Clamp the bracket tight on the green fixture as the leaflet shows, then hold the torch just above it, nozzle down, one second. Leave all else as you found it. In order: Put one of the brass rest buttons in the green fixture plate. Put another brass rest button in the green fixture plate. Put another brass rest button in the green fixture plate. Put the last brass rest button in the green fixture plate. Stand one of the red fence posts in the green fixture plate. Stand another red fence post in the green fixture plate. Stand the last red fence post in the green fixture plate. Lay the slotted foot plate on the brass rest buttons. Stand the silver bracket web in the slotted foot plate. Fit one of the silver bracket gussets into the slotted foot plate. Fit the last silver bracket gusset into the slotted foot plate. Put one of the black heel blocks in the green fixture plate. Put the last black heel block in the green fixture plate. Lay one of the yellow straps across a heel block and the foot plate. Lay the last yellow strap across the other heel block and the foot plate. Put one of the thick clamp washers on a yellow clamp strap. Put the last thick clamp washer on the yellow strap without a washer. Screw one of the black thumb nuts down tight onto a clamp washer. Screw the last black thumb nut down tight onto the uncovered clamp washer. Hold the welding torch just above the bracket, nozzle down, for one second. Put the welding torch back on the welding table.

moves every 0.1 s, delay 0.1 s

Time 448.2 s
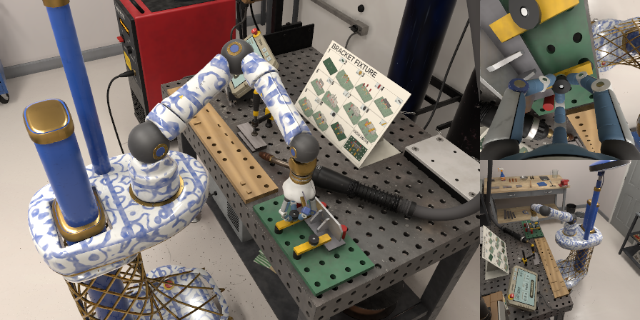C542 R537741457500600501409499541022t500484645i517511646m482510647e494649518

hold
hold
hold
R500500500500500500500
hold
hold
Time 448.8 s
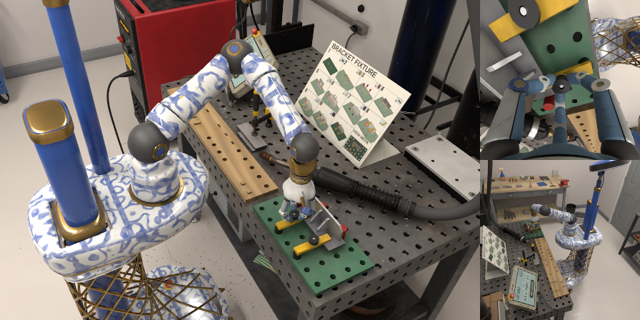C542 R537741457500600501409499541022t500484645i517510646m483510647e494649518

hold
R499499497499497500500t500516492i477488486m524489487
R499498496499494500500t500504499i494497498m506497498
R499498496499492499500t500499500i501500500m499500500
R499499497499490499500t500499500i501500500m500501500
